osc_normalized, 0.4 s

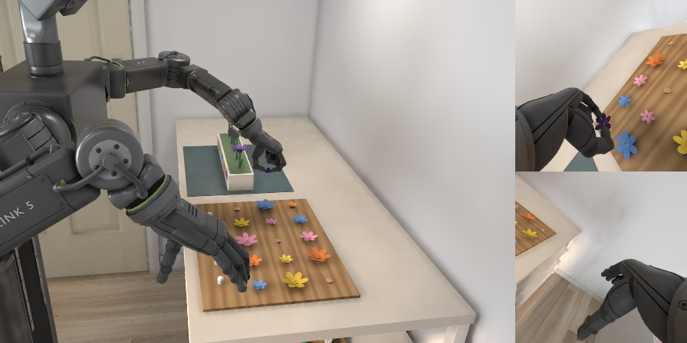R 360 -440 286, 0 0 -100, 100 0 0, 81, tips 13 -10 103, 18 89 104, 3 90 105, -11 90 102, -24 88 86. L 522 197 134, 1 0 -100, -99 15 -1, 10, tips 15 -22 91, 15 -54 92, 5 -37 55, -8 -34 50, -18 -34 45. Base. Camera 376 -924 661, 9 90 -42, 100 -8 4

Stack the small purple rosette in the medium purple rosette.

[-0.001, 0.002, 0.001, 0.000, 0.000, 0.000, -1.00, 0.000, 0.000, 0.000, 0.000, 0.000, 0.000, 0.000, 0.000, 0.000, 0.000, 0.000, 0.000, 0.000, 0.000, 0.000, -0.196, 0.550, 0.142, -0.001, 0.004, 0.235, 1.00, 0.000, 0.000, 0.000, 0.000, 0.000, 0.000, 0.000, 0.000, 0.000, 0.000, 0.000, 0.000, 0.000, 0.000, 0.000, 0.000, 0.000, 0.000]
